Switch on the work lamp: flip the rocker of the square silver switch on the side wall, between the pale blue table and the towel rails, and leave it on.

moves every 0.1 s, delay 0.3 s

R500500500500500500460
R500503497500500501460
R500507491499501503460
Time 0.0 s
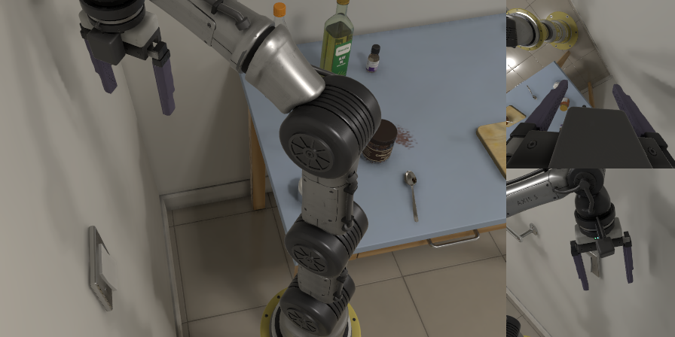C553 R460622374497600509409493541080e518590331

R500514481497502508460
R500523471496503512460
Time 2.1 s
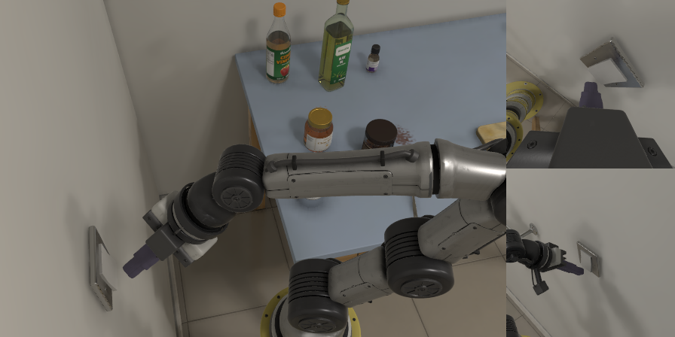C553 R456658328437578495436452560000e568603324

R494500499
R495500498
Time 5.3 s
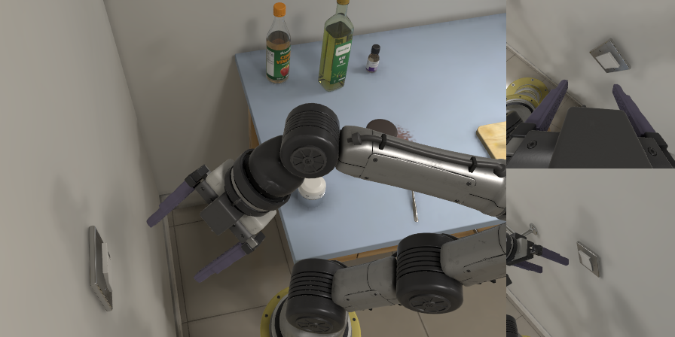C553 R474642327438578495436452560080e582613317

done
